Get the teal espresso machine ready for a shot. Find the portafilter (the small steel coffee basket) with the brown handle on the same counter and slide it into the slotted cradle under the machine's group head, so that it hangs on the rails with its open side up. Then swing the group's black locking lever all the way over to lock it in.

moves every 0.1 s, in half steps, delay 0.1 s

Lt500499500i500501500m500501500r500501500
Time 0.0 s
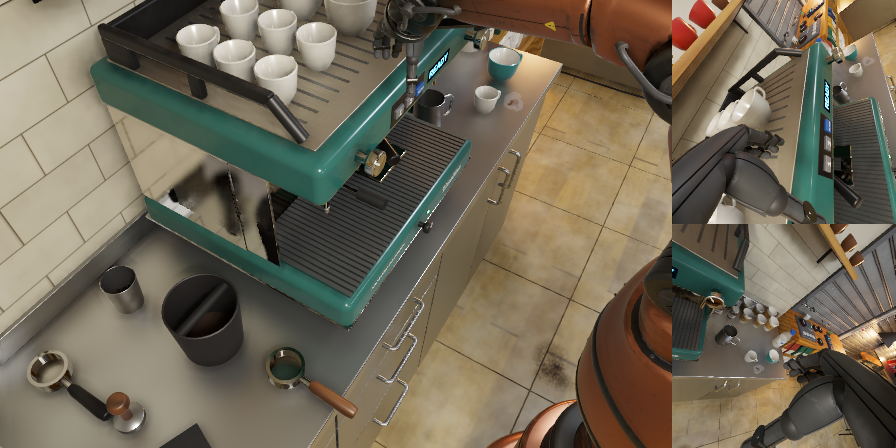C550 R619617463500600500478500598081t513490603i518589604m503590605r489590602e682565386 L520624426500600500521500402081t513510603i518411604m503411605r489410602e576568347

L498494488499500504500t500489501i500512501m500512500r500512500
L497486471496500510500i500514501
L493480446493498517500t500488501i500512501m500512500r500512500
R502498498 L486476423492494525500t500495500i500504500m500505500r500505500
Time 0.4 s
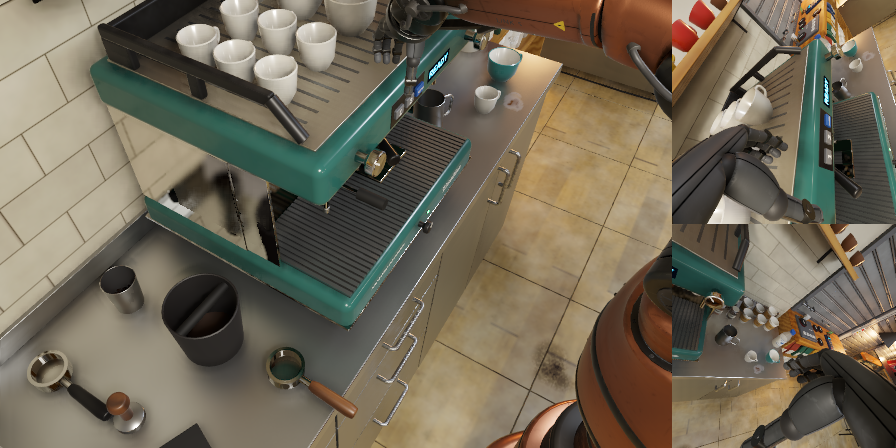C550 R618617463500600500478500598081t513490603i518589604m503590605r489590602e681565386 L519621420493600497522499402063t513499605i518424606m503422605r489422602e579567343

L481482408489492529500t500499500i500500499m500501500r500504500
L480494401485492530500t500491500i500505500m500502500
L477512403483490528500t500498500i500501500m500501500
L475528407482490525500t500489500i500506501m500504500
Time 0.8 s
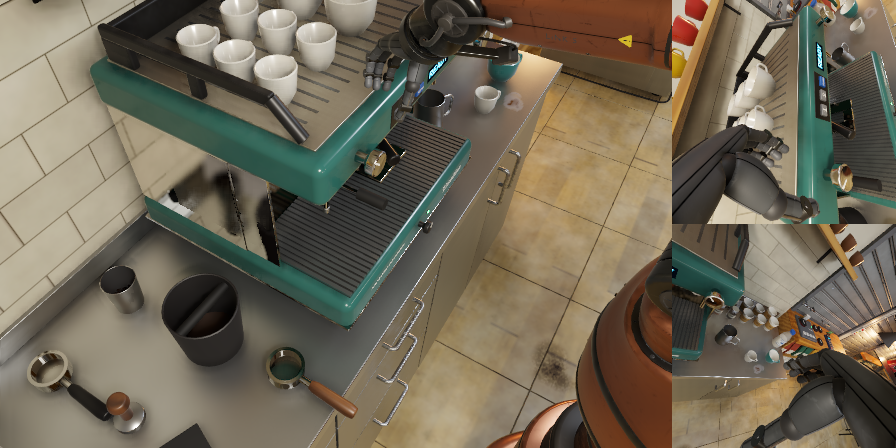C550 R619617463500600500478500598081t513490603i518589604m503590605r489590602e682565386 L514620398472595487529495404054t513493605i518428605m503425605r490426602e590564333

L474546413480494525500t500502500i500498500m500501500
L475558421478498523500
L476570427478500523500
L476580435480504523500
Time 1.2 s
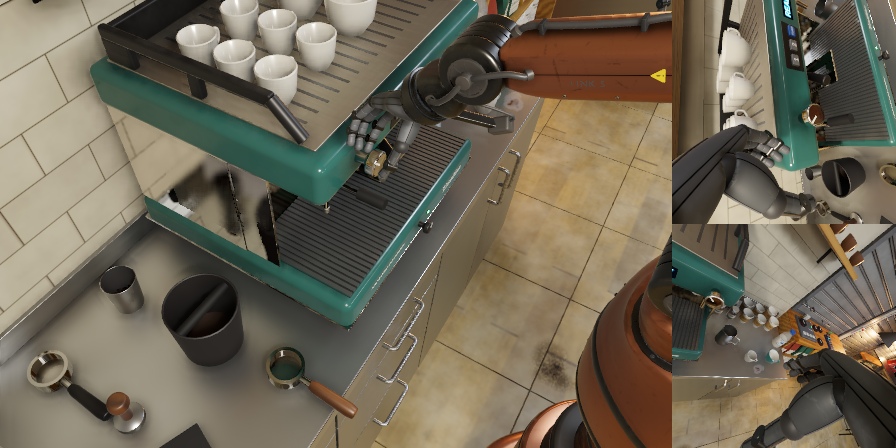C550 R619617463500600500478500598081t513490603i518589604m503590605r489590602e682565386 L507632380456585471533486407055t513494605i518427606m503426605r490426602e595564331

L479586444480510521500
L480590448482516521500
L481594452487520520500
L481596456489522520500
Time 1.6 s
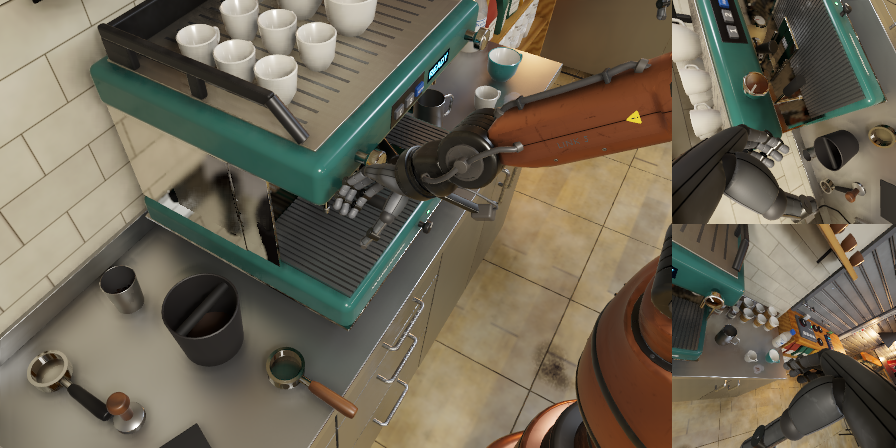C550 R619617463500600500478500598081t513490603i518589604m503590605r489590602e682565386 L502652368440573467526479406056t513495605i518426605m503426605r490426602e589564335

L480598460495526519500
L482600463499528516500
L485598469506532513500
L484596471510532512500
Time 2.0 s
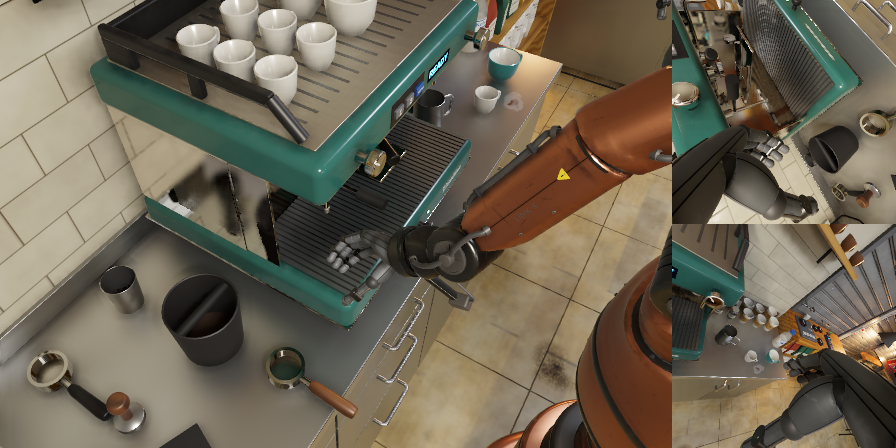C550 R619617463500600500478500598081t513490603i518589604m503590605r489590602e682565386 L498673360426564480508480402056t513495605i518426605m503426605r490426602e570571343

L488594476514532510500
L488592476517532509500
L487588478519532509500
L489588482519532509500
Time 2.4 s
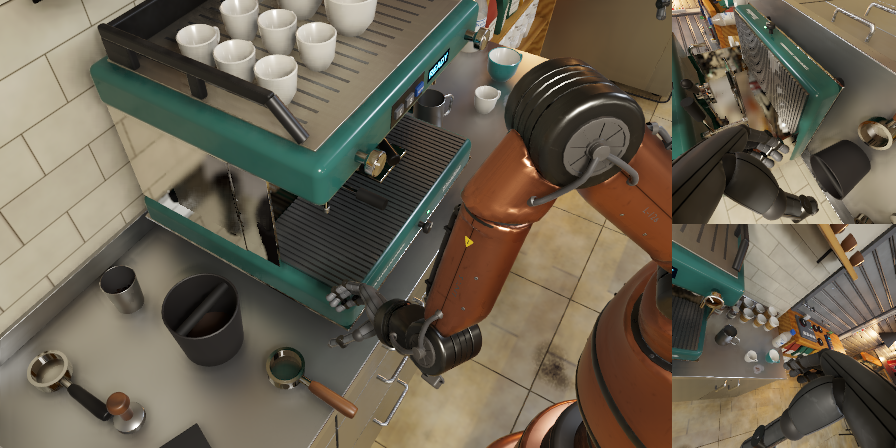C550 R619617463500600500478500598081t513490603i518589604m503590605r489590602e682565386 L494694356420559507485491402056t513495605i518426605m503426605r490426602e545592349

L488590484517532509500
L488594486515532509500
L490600486513530510500
L491604490511528510500
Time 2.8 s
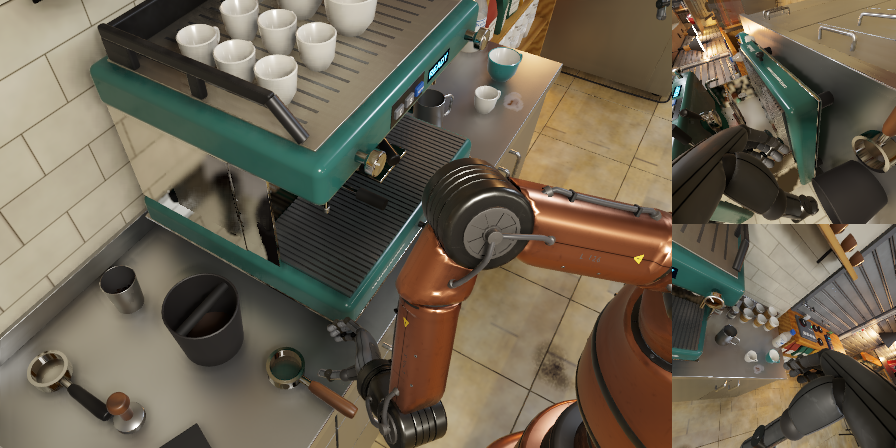C550 R619617463500600500478500598081t513490603i518589604m503590605r489590602e682565386 L492715354421552533462500408056t513495605i518426605m503426605r490426602e531620344

L491602492509524510500
L492596497504520511500
L496578501503514509500
L499552504501506506500
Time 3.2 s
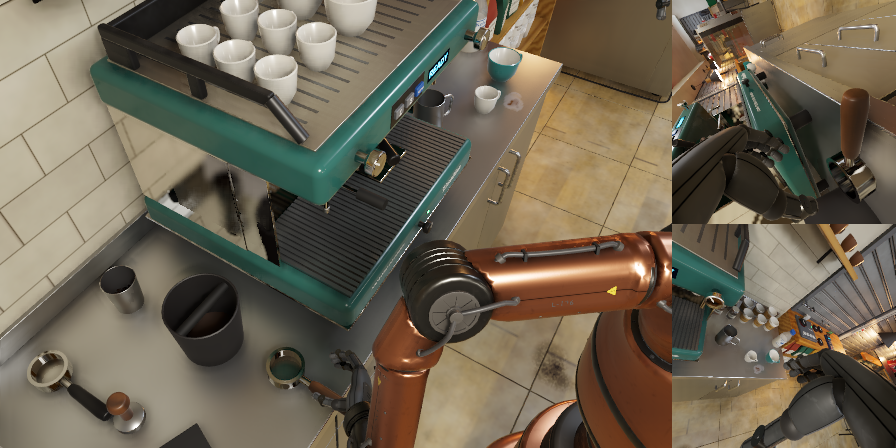C550 R618617463500600500478500598081t513490603i518589604m503590605r489590602e682565386 L490735353424545547447501415056t513495605i518426605m503426605r490426602e528645339

L500528502
L500510500498500500500
hold
L502500500500500500500
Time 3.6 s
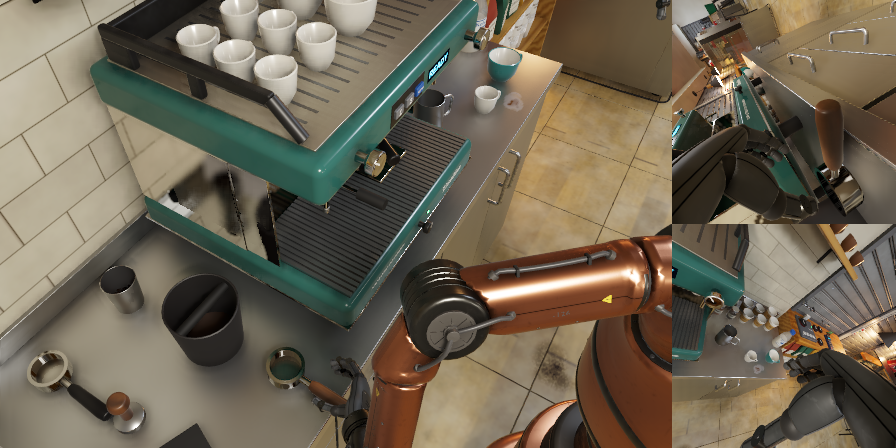C550 R619617463500600500478500598081t513490603i518589604m503590605r489590602e682565386 L490739354424544548447500415056t513495605i518426605m503426605r490426602e528649339

hold
Li500501500m500501500r500501500
L495508503t500496500i500504500m500505500r500505500
L489526508500502500500
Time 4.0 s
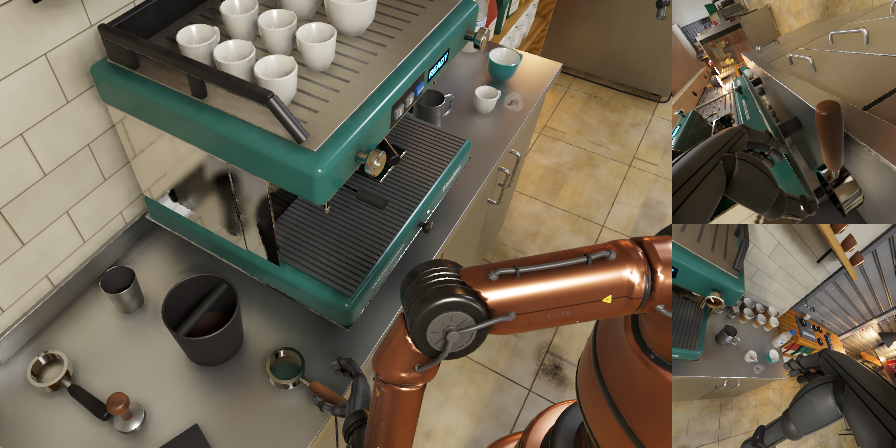C550 R619617463500600500478500598081t513490603i518589604m503590605r489590602e682565386 L490740354424544548447500415054t513494605i518427605m503428605r490427602e529650339

L484542512i500505500m500505500r500505500
L482554513500502500500t500496500i500505500m500505500r500505500
L484552512t500496500i500505500m500505500r500505500
L491540507t500496500i500505500m500505500r500505500
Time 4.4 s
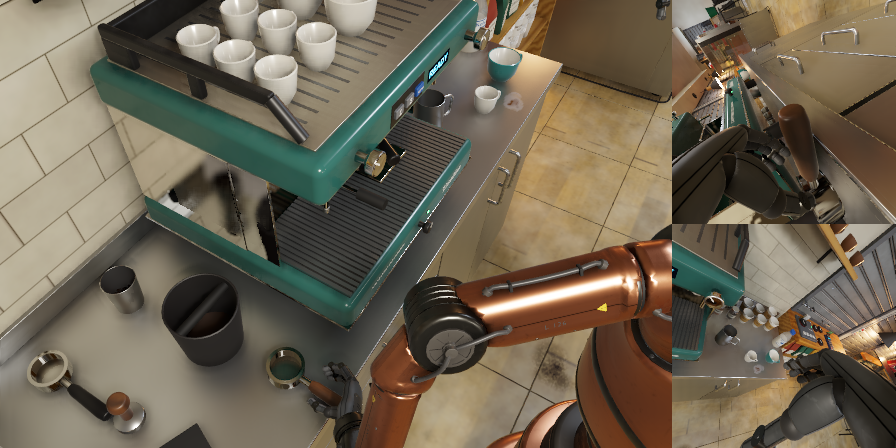C550 R618617463500600500478500598081t513490603i518589604m503590605r489590602e682565386 L486750357425544549445500416043t513489605i518434605m503434605r490434602e531661338

L498522502t500496500i500505500m500505500r500505500
L500508500t500496500i500505500m500505500r500505500
Lt500496500i500506500m500505500r500505500
Lt500495500i500506500m500505500r500505500
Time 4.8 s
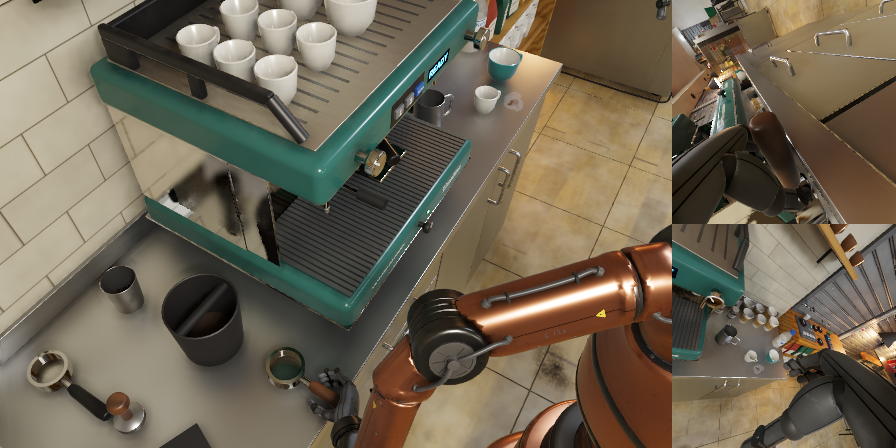C550 R619617463500600500478500598081t513490603i518589604m503590605r489590602e682565386 L486753357425544549445500416032t513485605i518440606m504440605r490440602e531665338

Lt500495500i500506500m500505500r500505500
Lt500495500i500506500m500505500r500505500
Lt500495500i500506500m500500499r500505500
Lt500494500i500506500m500499500r500505500
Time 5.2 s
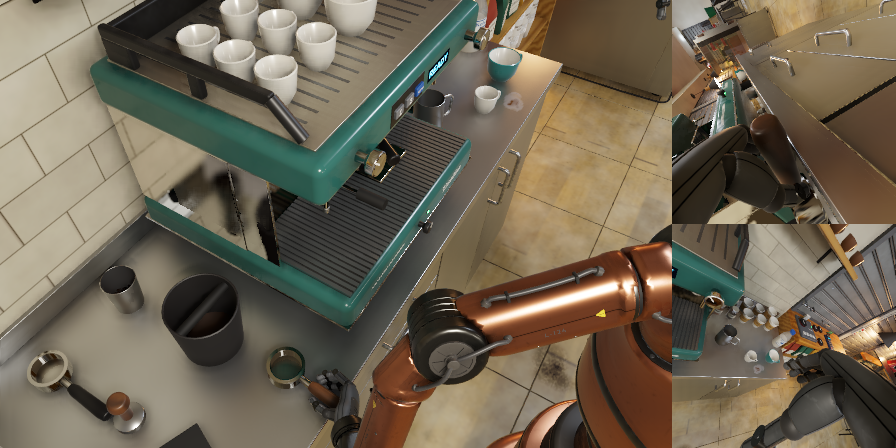C550 R619617463500600500478500598081t513490603i518589604m503590605r489590602e682565386 L486753357425544549445500416021t513479605i518447606m504445605r490446602e531664338

Lt500497500i500506500r500505500
Lt500495499i500504499m500502500r500505500
Lt500489497i500506498m500504499
Lt501488496i500506497
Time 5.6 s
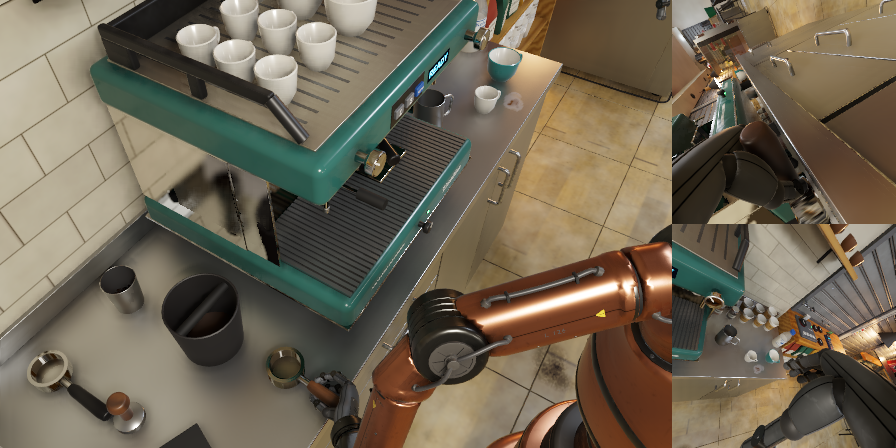C550 R619617463500600500478500598081t513490603i518589604m503590605r489590602e682565386 L486753357425544549445500416015t513476605i518452605m504444605r489451603e531664338

Lt501486495i499507497m500504498r500503499
Lt501485495i499507497m500506498r500504498
Lt500485495i499507497r501505498
Lt499484495i500508497m500507498
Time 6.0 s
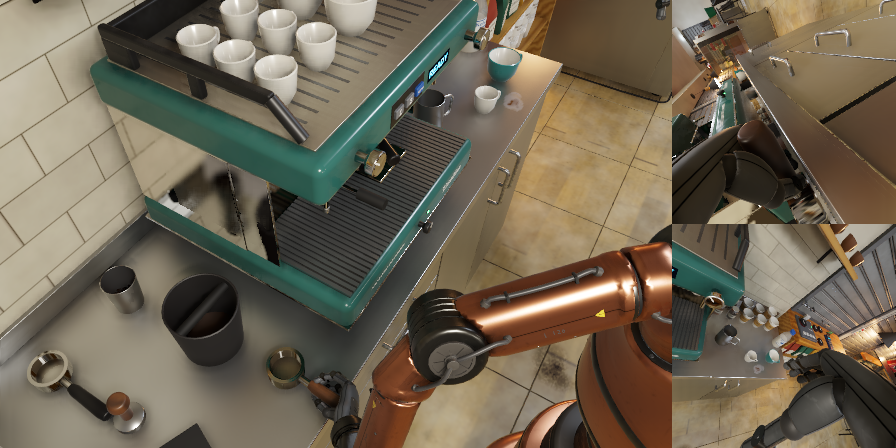C550 R618617463500600500478500598081t513490603i518589604m503590605r489590602e682565386 L486753357425544549445500416011t515473604i517454604m503445605r489452602e531665338

Lt499482493i500509496m500508497
Lt499479491i499510495
Lt499477490i499511496m501509497r501505498
L500496498i499510496
Lm501510497
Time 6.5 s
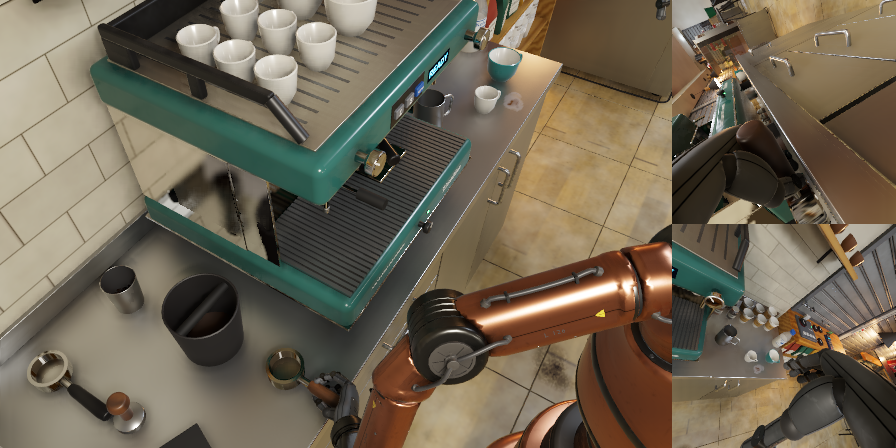C550 R618617463500600500478500598081t513490603i518589604m503590605r489590602e682565386 L486753357425544549445500416008t515471604i518456604m504446605r490451602e531664338

Lt498481492i499507497m500508497
Lt497485494i499505498r500504498
Lm500507497
L502492500t496485494
L502476500
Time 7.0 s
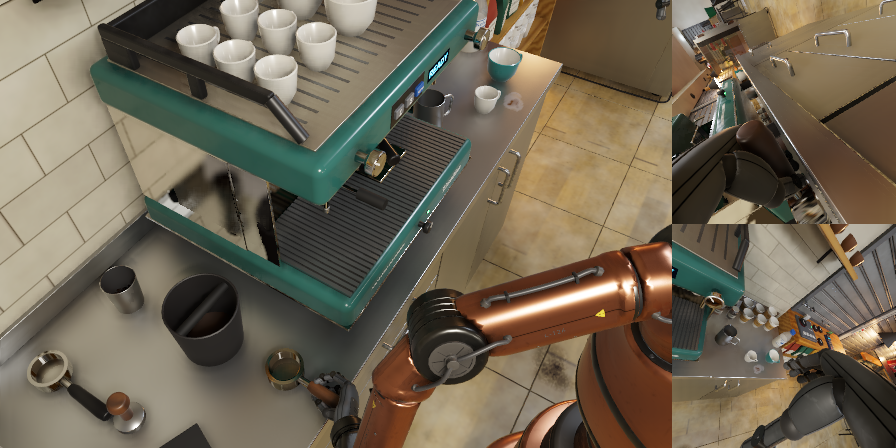C550 R618617463500600500478500598081t513490603i518589604m503590605r489590602e682565386 L486753357425544549445500416009t515472604i518456604m503446605r489452602e531664338

L504456499500502502500
L513430496500504502500
L523410494502506500500t496482493i499506497m500508497
L530402493502508500500t496479492i499508497
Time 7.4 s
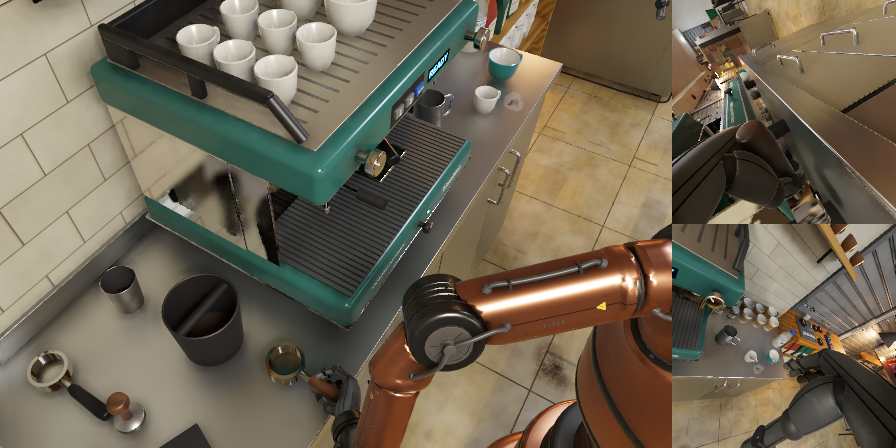C550 R618617463500600500478500598081t513490603i518589604m503590605r489590602e682565386 L488742356426545550444500417009t515472604i518456604m503446605r489452601e528650340

L533400497502508502500t497477490i499509496m501509497r501504498
L536402504502508502500
L540404515502508500500t496477490m501510496r501505498
L544408528500506500500
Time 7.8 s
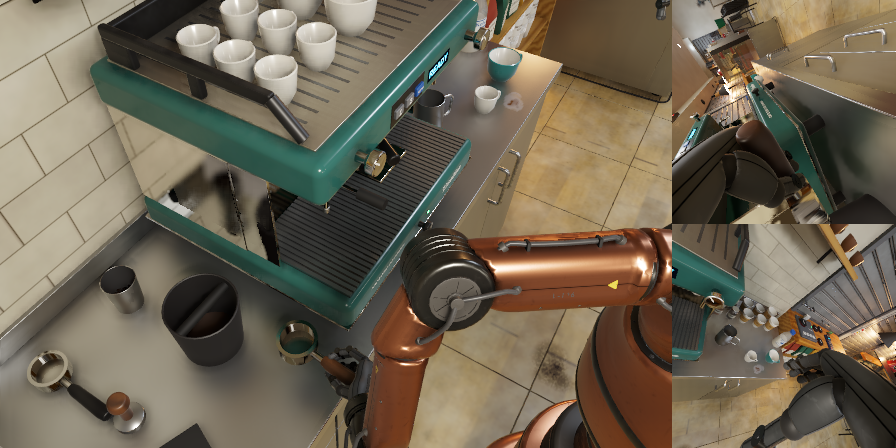C550 R618617463500600500478500598081t513490603i518589604m503590605r489590602e682565386 L495721357429544554440500420008t515472604i518456604m504446605r489452601e529629343

L546414540500506502500
L546420550502506502500
L547428558502506500500
L550438567502506500500
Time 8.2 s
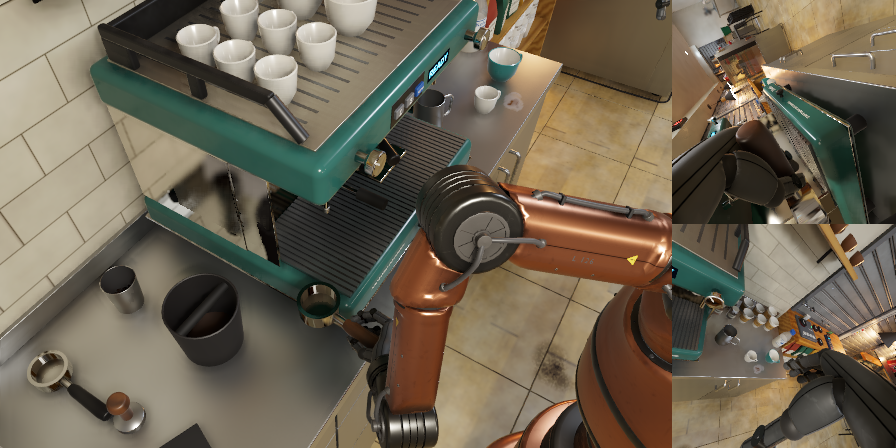C550 R618617463500600500478500598081t513490603i518589604m503590605r489590602e682565386 L505703366430544556437499423008t515472604i518456604m504446605r489452601e535610350

L551446573502506500500
L548450577t495478490
L548450577502504502500
L548452577500504502500
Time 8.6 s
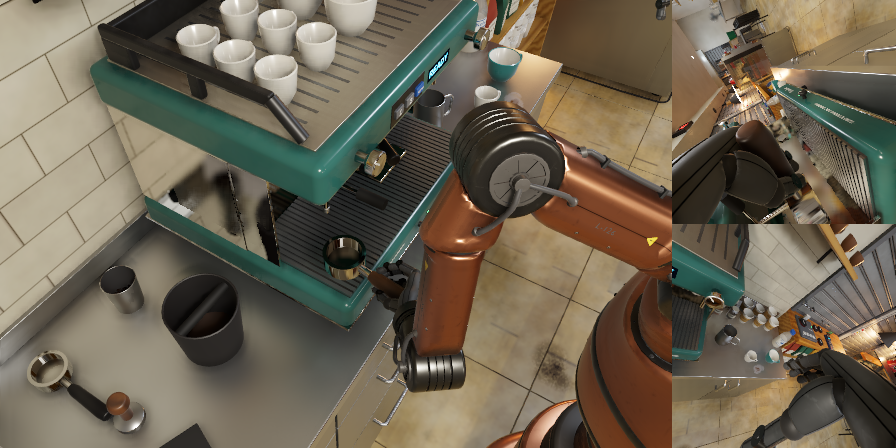C550 R618617463500600500478500598081t513490603i518589604m503590605r489590602e682565386 L516692382432544559434500424008t515472604i518456604m504446605r489452602e543596355

L548454579
L548460581502500500500
L546466580502498500500
L543474582502496500500
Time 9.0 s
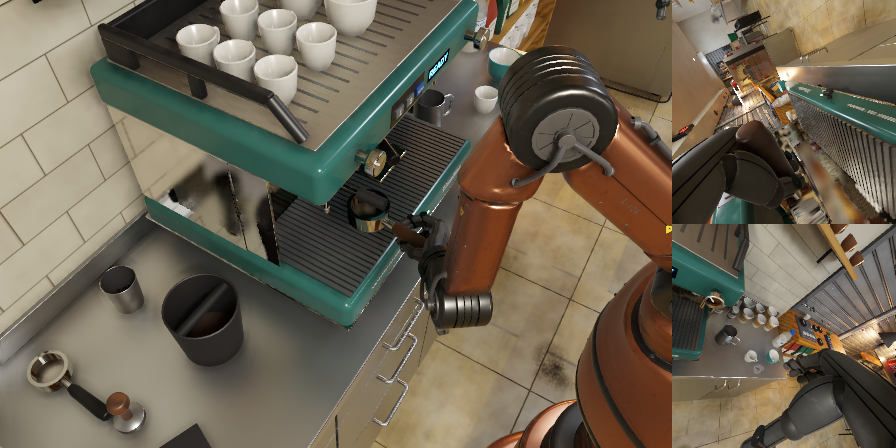C550 R619617463500600500478500598081t513490603i518589604m503590605r489590602e682565386 L526683400433544559434500425008t515472604i518456604m504446605r489452602e552585358

L539482583502494502500
L535490581502490502500
L531496580500488500500t494478490i499508497
L532498578500488500500
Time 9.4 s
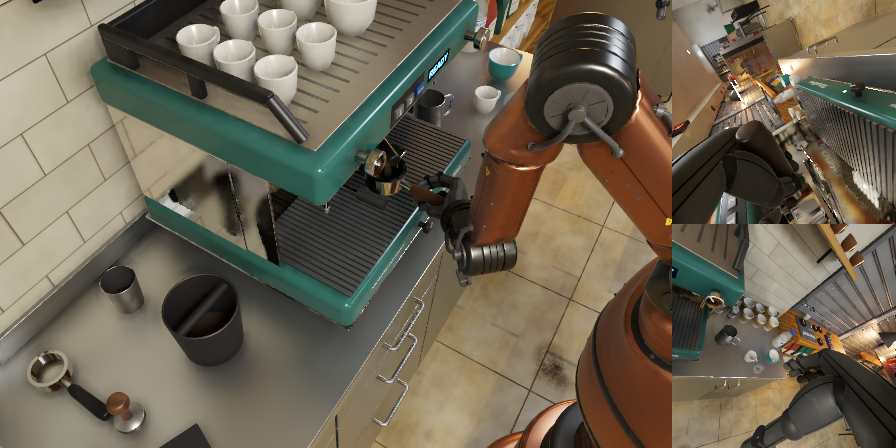C550 R618617463500600500478500598081t513490603i518589604m503590605r489590602e682565386 L534681418429544555439500421008t515472604i517456604m504446605r489452602e557583365

L529498572502488502500
L521498554502492502500
L515498535502494502500
L508498515
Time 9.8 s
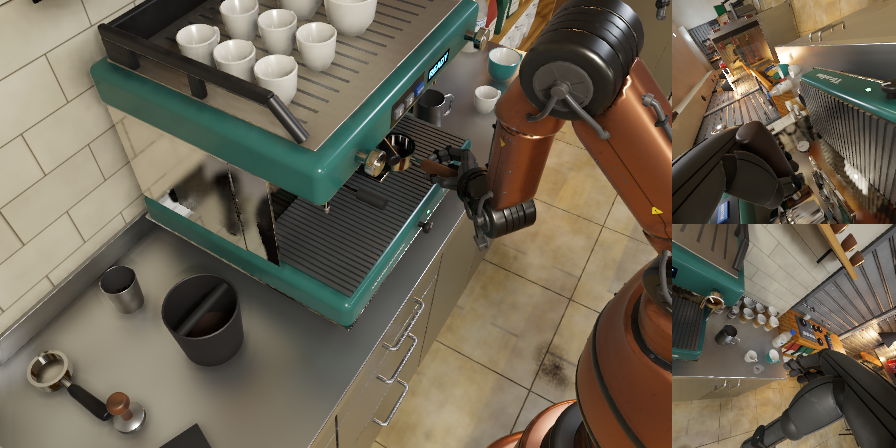C550 R619617463500600500478500598081t513490603i518589604m503590605r489590602e682565386 L539681432425544549445500416008t514472604i517456604m504446605r489451602e559584373

hold
hold
hold
L491506505502500500500
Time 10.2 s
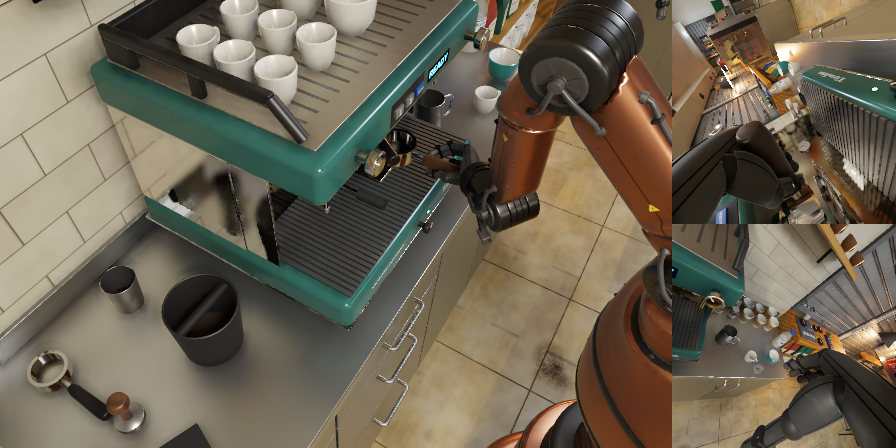C550 R618617463500600500478500598081t513490603i518589604m503590605r489590602e682565386 L539681433425544549446500416008t514472604i517456604m504446605r489451602e559584374

L480516513502498498500
L470520519504498499500
L466518525504498499500t494478490r501507497
L464512524502498500500
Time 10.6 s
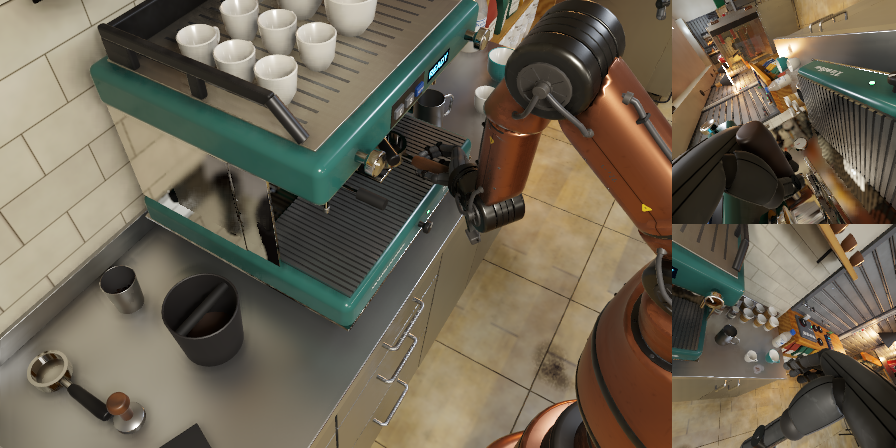C550 R618617463500600500478500598081t513490603i518589604m503590605r489590602e682565386 L533685438425544549447503415008t514472604i517456604m504446605r489451602e556589378

L464504524
L464498522
L466498521
L473502516
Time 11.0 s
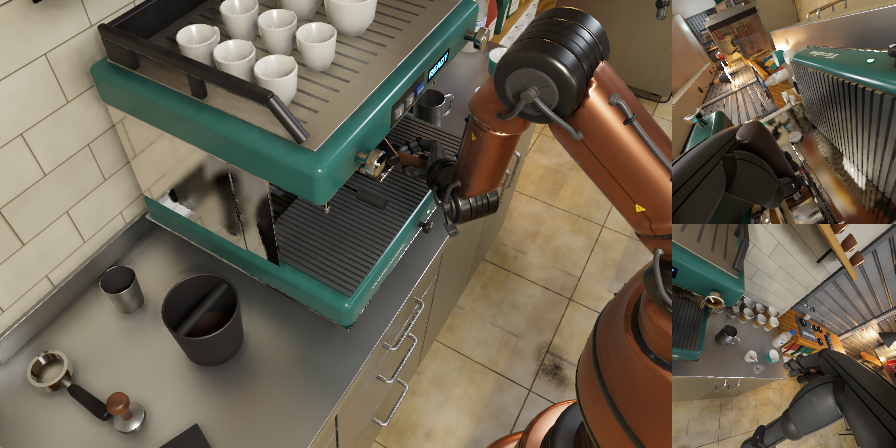C550 R619617463500600500478500598081t513490603i518589604m503590605r489590602e682565386 L525686443424544548447502415008t513472604i517456604m504446605r489451602e554592379

L482502511t494478490i500507497m500511495
hold
hold
L502496498
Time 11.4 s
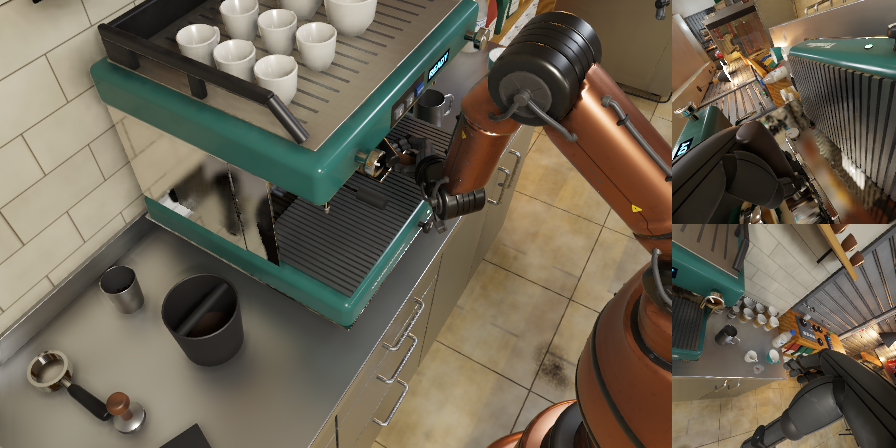C550 R618617463500600500478500598081t513490603i518589604m503590605r489590602e682565386 L522687444424544548447502415008t513472604i517456604m503446605r489451602e554593380

hold
L500498500500500500500t495483493i500504498m500508496r501505498
L500500500t498494498i500501499m500503499r501502499
Lt500501500i500499500m500499500r500499500
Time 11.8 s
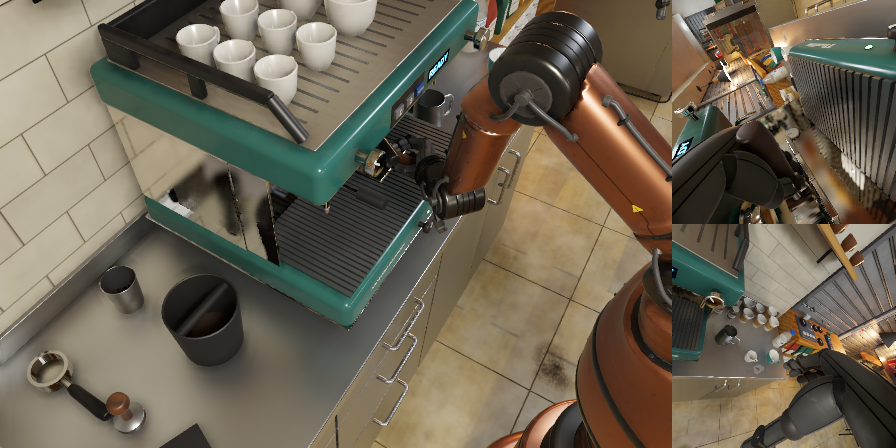C550 R618617463500600500478500598081t513490603i518589604m503590605r489590602e682565386 L522687445425545548447502415009t514473604i518456604m503446605r489451602e554593380

L502500498t500503500i500497500m500497500r500497500
Lt499504500i500495500m500495500r500496500
Lt498514500i500482501m500489500r499485500
Lt498516500i500480501m500490500r500488500
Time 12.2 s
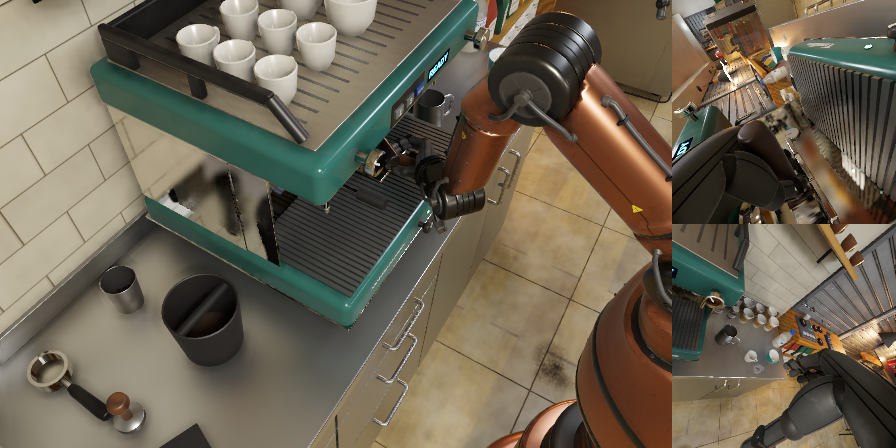C550 R619617463500600500478500598081t513490603i518589604m503590605r489590602e682565386 L522687445424544548447503415021t514478604i518449604m503440605r489445602e554593380

Lt499511500i500481500m500494500r501490500
L502498498t500503500i500492500r501495500
L511488492502502502500i500499500
L523476484503504505500
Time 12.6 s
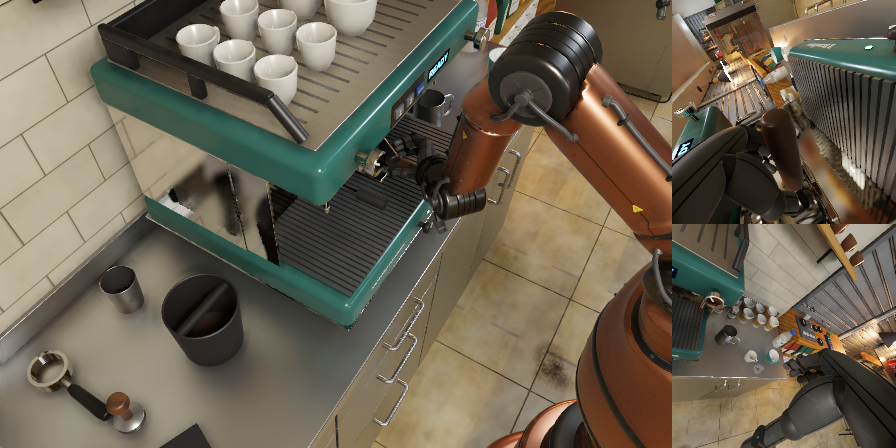C550 R618617463500600500478500598081t513490603i518589604m503590605r489590602e682565386 L523686444424543549447503415042t513488604i518433605m503434605r489435602e554592380

L533462473505506507500
L539452462507508509500t500499500
L529450444508512511500
L513452431508514513500
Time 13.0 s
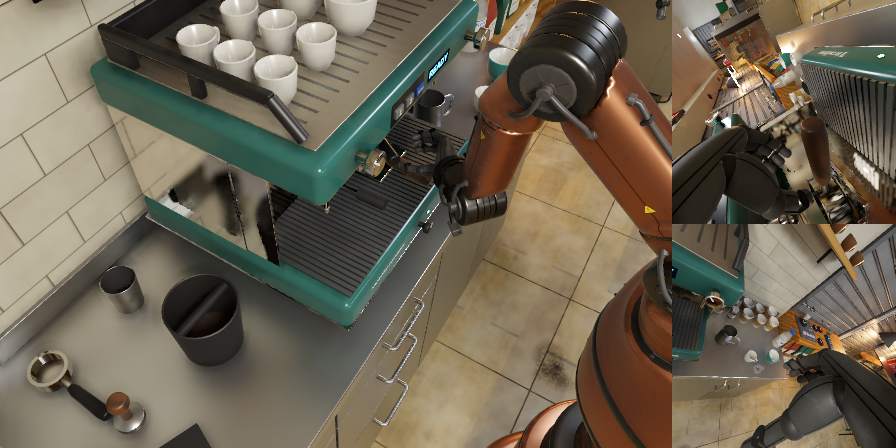C550 R619617463500600500478500598081t513490603i518589604m503590605r489590602e682565386 L531677436425536556441503419041t513487604i518434605m503434605r489434602e557585372

L495460422510514514500
L479466416510512514500
L471466416510512514500
L469468428510514514500
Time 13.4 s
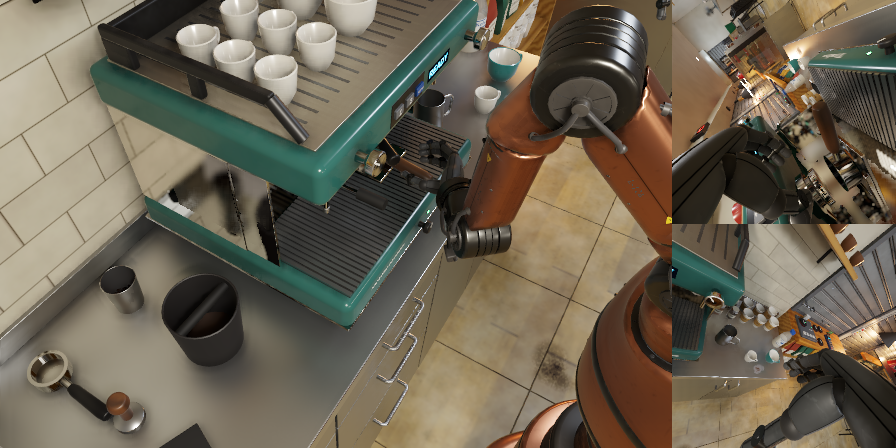C550 R619617463500600500478500598081t513490603i518589604m503590605r489590602e682565386 L528668418428524565434501425040t513487604i518434605m503434605r489434602e557581360

L469478468506510511500
L470486511503506507500
L476494535
L484498538
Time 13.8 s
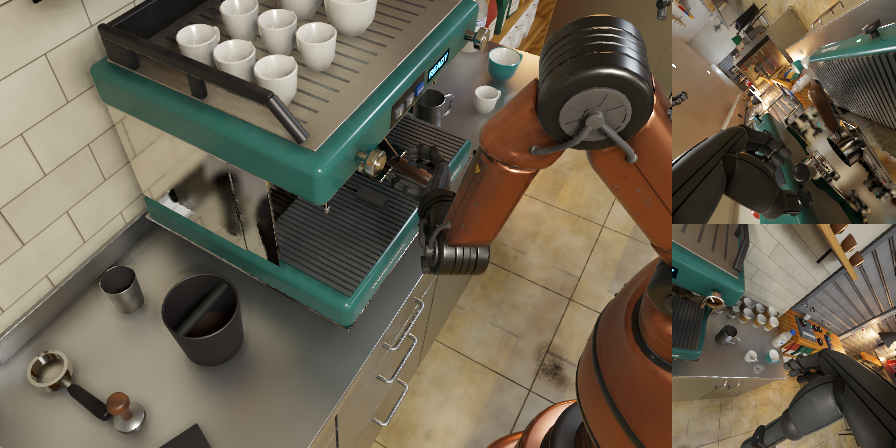C550 R619617463500600500478500598081t513490603i518589604m503590605r489590602e682565386 L521664417430518570429500429040t513487604i518434605m503434605r489434602e556582359

L487500532
L490500525
L495498515
hold
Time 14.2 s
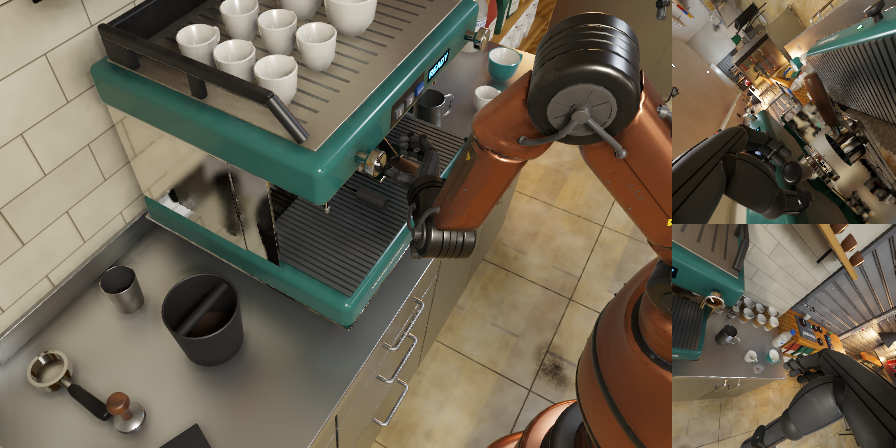C550 R619617463500600500478500598081t513490603i518589604m503590605r489590602e682565386 L519664423430518569429500429040t513487604i518434605m503434605r489434602e556582361

hold
hold
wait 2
L498502500
hold
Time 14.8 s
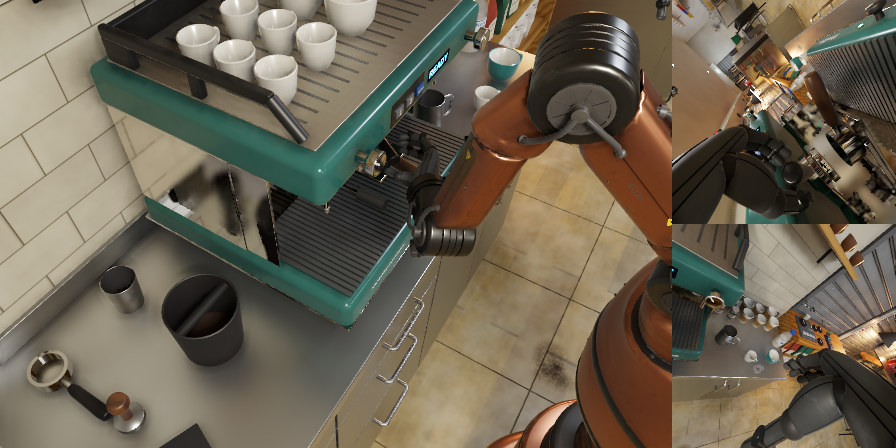C550 R619617463500600500478500598081t513490603i518589604m503590605r489590602e682565386 L519665423430518569430500429040t513487604i518434605m503434605r489434602e556583361

hold
hold
Lt500495500i500505500m500505500r500505500
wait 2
Lt500496500i500504500m500505500r500505500
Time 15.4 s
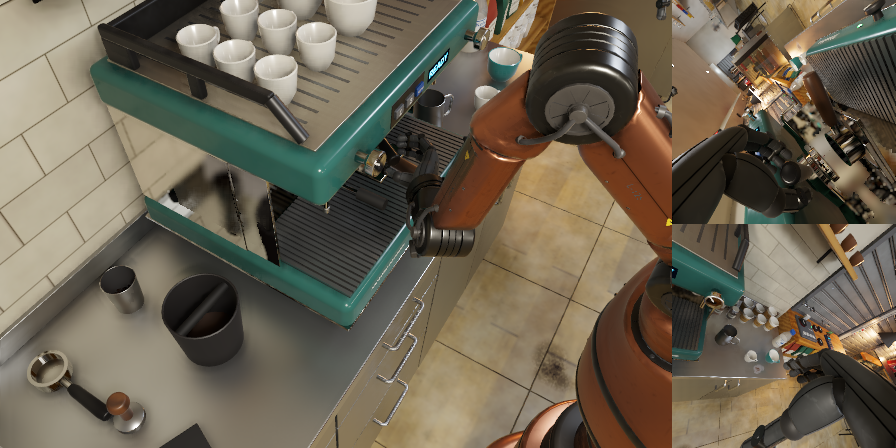C550 R619617463500600500478500598081t513490603i518589604m503590605r489590602e682565386 L519665423430518569430500429032t513483604i518438605m503438605r489438602e556583362

Li500504500
Lt500497500i500504500m500504500r500504500
Lt500497500i500504500m500505500r500504500
Lt500497500i500504500r500504500
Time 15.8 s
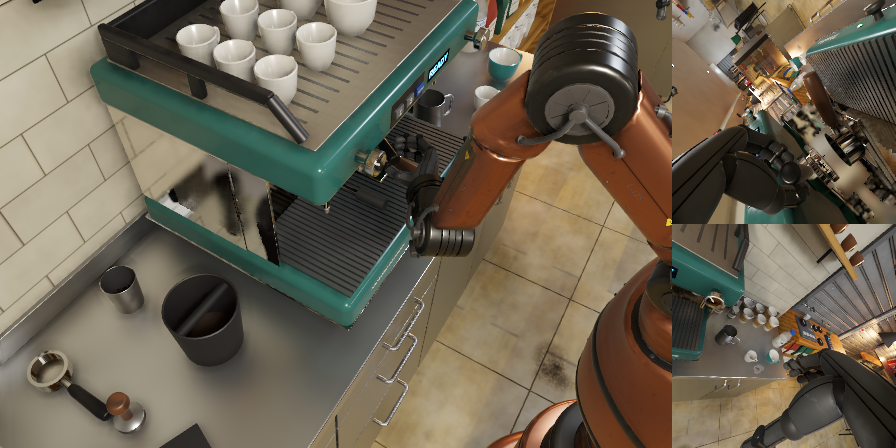C550 R619617463500600500478500598081t513490603i518589604m503590605r489590602e682565386 L519665423430518569430500429025t513480604i518442605m503443605r489443602e556583362

Lt500496500i500504500m500505500r500504500
Lt500501500i500499500m500501500r500504500
Lt500493498i500503499m500502499
Lt501484496i500507498m500503498r500502500
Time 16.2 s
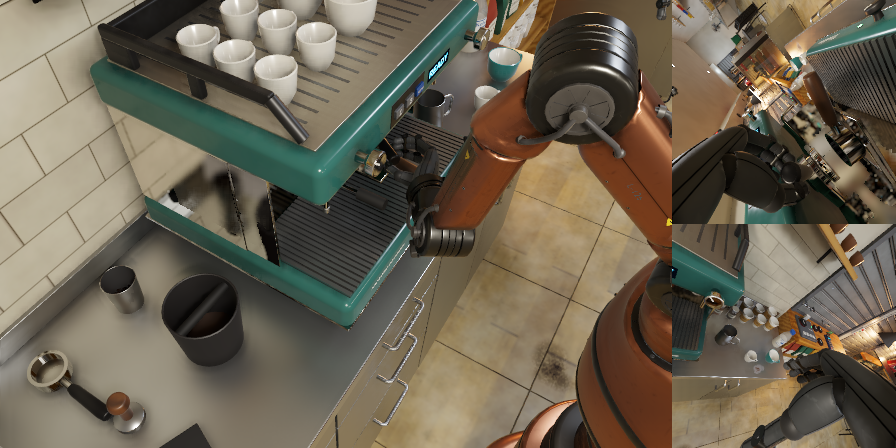C550 R619617463500600500478500598081t513490603i518589604m503590605r489590602e682565386 L519665423430518569429500429023t513480605i518444605m503446605r489448602e556583362

Lt501482495i499509497m500504498
Lt501487496i499507498
L512500504502496500500t502487496i499508498m501506498r500501500
L528498513502492500500
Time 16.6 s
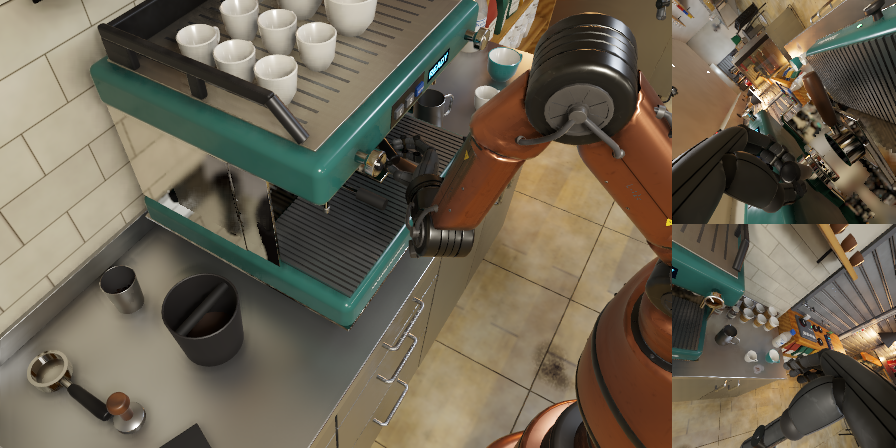C550 R618617463500600500478500598081t513490603i518589604m503590605r489590602e682565386 L519665423429517569430500428020t512478604i517445605m503445605r490449602e556583362

L546498526500486500500t502484496i500508498
L562498541500480500500t502481495i500508498
L568498556500476500500t503479493i500509497
R502500502 L564500565498476502500
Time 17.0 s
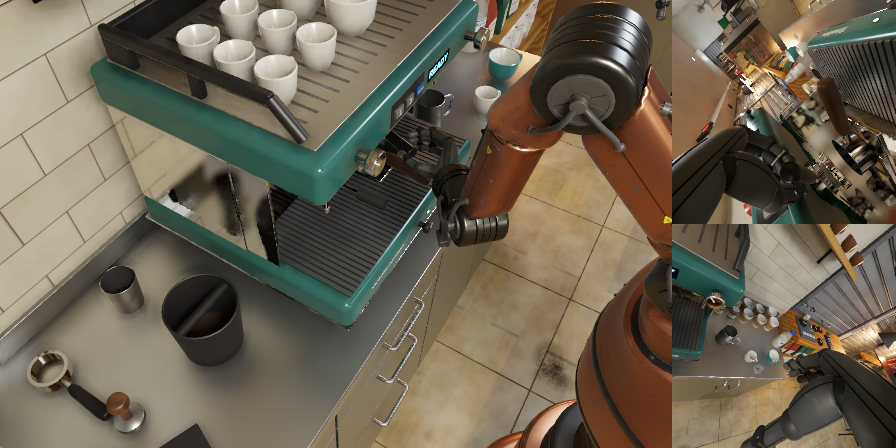C550 R618616462500600500478499598081t513490603i518589604m503590605r489590602e682565386 L530665430420517558441501419017t513477604i518447605m504448604r490450602e559581366

L555500572498476502500m500503499
L546500577500476500500t502482494i499510497
L536502579500476500500
L525502581500478500500i499512496
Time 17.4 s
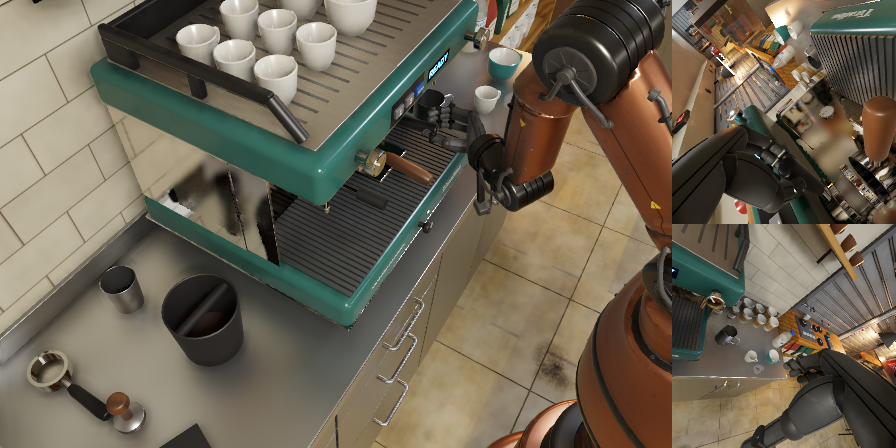C550 R618616462500600500478499598081t513490603i518589604m503590605r489590602e681565386 L538665445411517542458500409015t513475603i517445605m504448604r490450602e564583378

L517500572500482500500m500504499
L511500555498488500500
L506502539498494500500
L503502531500498500500
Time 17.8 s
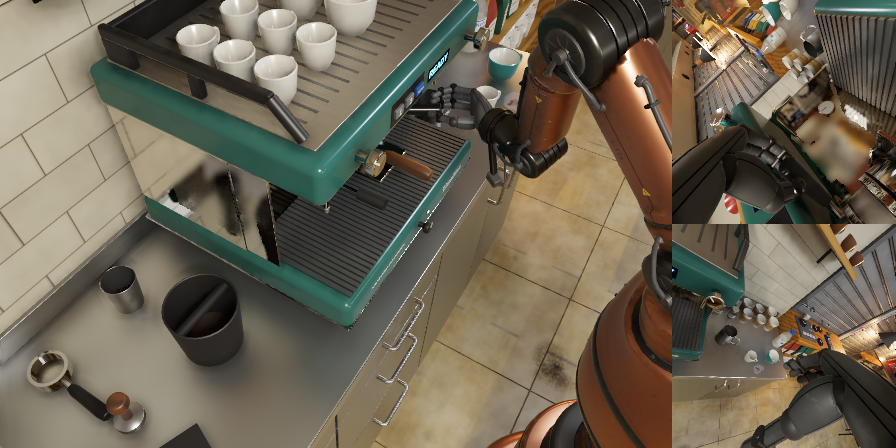C550 R618616462500600500478499598081t513490603i518589604m503590605r489590602e681565386 L540664456407517531468500405016t513475603i517445605m503448605r490450602e567585387

L502500523
L501500518
R499502506
Li500510496m500501499
